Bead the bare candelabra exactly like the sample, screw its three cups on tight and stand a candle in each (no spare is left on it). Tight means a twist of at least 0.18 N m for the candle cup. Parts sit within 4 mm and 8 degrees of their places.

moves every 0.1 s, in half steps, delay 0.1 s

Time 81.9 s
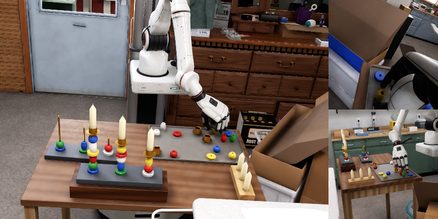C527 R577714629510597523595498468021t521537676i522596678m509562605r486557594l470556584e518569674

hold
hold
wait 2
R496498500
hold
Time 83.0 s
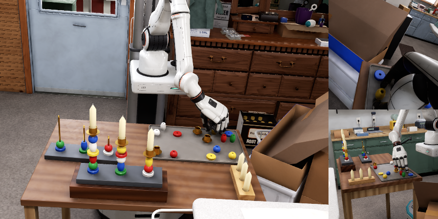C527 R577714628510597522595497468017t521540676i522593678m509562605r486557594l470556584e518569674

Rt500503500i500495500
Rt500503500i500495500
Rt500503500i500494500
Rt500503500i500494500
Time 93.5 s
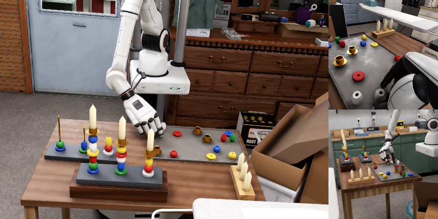C527 R510714616539590521552497415022t522536676i522597678m509562606r486557594l470555585e481570673

hold
Rt500502500i500496500
Rt500505500i500494500
Ri500494500
Rt500504500i500493500
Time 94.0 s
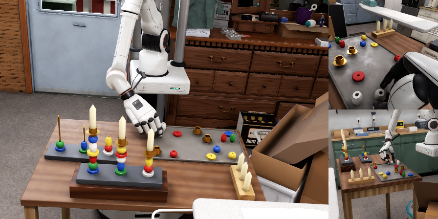C527 R510714616539590521552497415017t522539676i522593679m509562606r486557594l470555585e481570673

Rt499504500i500493500
Rt500504500i501493500
Rt500501500i500497499
Rt501505498i501493497m500500497r500500498l500500498
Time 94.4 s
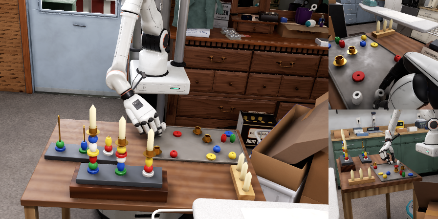C527 R510714616539590521552497415012t521541677i522588679m509562606r486557594l470555585e481570673

Rt501510497i501490496m500499495r500500496l501500496
Rt501512497i502490497r500500496
R500496500m500500495r500500496l501501496
R494478495m500500495r500500496l501501496
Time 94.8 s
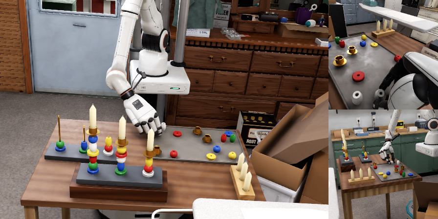C527 R510714616539590521552497415011t522542676i522587678m509561601r486557589l470556581e481570673

R483458488i501490497r500500496
R459450469m500500496r500501496l500501497
R437452453m500500496r500501496l500501497
R424456443
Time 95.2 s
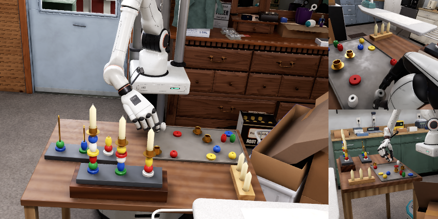C527 R504706611539590520552497414011t522542676i522587678m509562596r486557585l470557577e480567677

R422460441m500500496r499501496l500501497
R422464441
R422464443500500502500m500501497r499502498l500501498
R422462443
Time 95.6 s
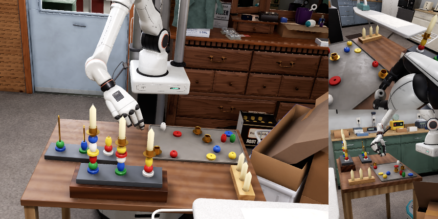C527 R487697598539590521552497415011t522542676i522587678m510562592r486558581l469558574e474571674

R424462441m500502498r500502499l500501499
R426464441
R424464443
R424462443
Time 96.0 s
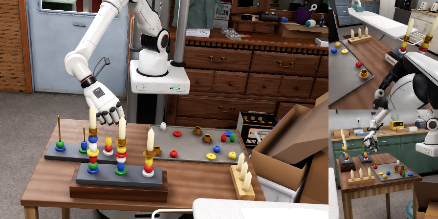C527 R470689585539590521552497415012t522542676i522587678m510564589r486560580l469559573e467579669

R426462443
R426462443500500502500
R426464445
R431468448500502502500
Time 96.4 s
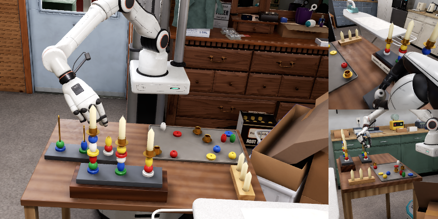C527 R450680570538590522553498415012t522542676i522587678m510564589r486560580l469560572e459591662

R439472451
R450482460
R463496474
R479504486
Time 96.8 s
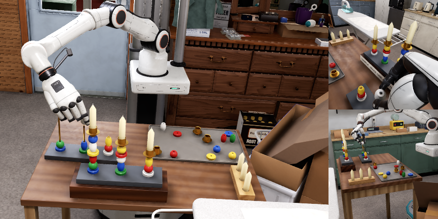C527 R439676562538590522552498415012t522542676i522587678m510564589r486560580l469560572e453606656

R494502495
R500500500
hold
hold
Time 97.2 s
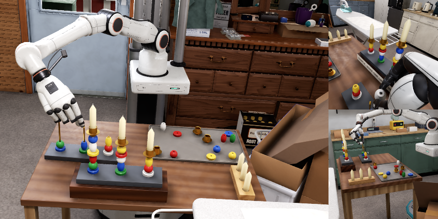C527 R437677561538590521552498415012t522542676i522587678m510564589r486560580l469560572e452608655

R509500513
R513502524502500500500
R515502528
R513504526502500502500
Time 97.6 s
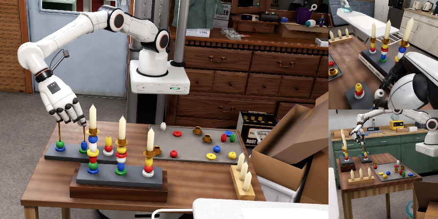C527 R440678565538590522552499414012t522542676i522587678m510564589r486560580l469560572e453602658

R510506517
R505506507
R502508502
R502508502
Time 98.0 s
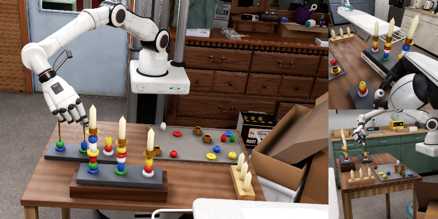C527 R440680566537590523552500415012t522542676i522587678m510564589r486560580l469560572e454600658

R502508502
R502506502
R502504502
hold
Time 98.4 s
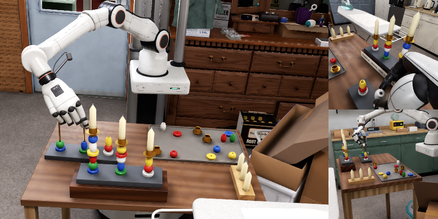C527 R440682566537590523552500415012t522542676i522587678m510564589r486560580l469560572e454601658

hold
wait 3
R504496504
hold
hold
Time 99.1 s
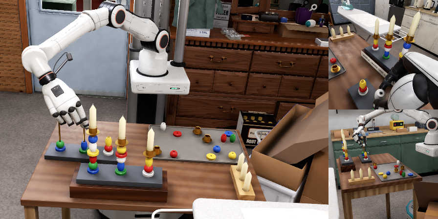C527 R441682567537590523552500415012t522542676i522587678m510564589r486560580l469560572e454600658

hold
R502518502
R502538502
R502556502
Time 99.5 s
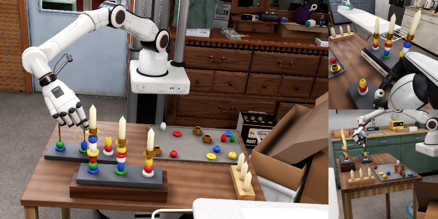C527 R441686567538590523552500415012t522542676i522587678m510564589r486560580l469560572e454602658

R502558502
R502550502
R502536502
R502518502t501512497i501491498r500501499
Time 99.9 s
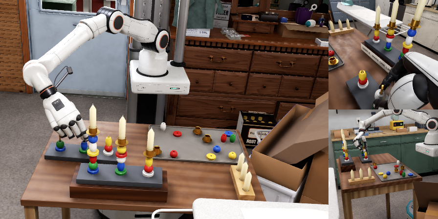C527 R441697566538590523552500415012t522542676i522587678m510564589r486560580l469560572e452607656

hold
R502498502
hold
Rt501509498i501493498
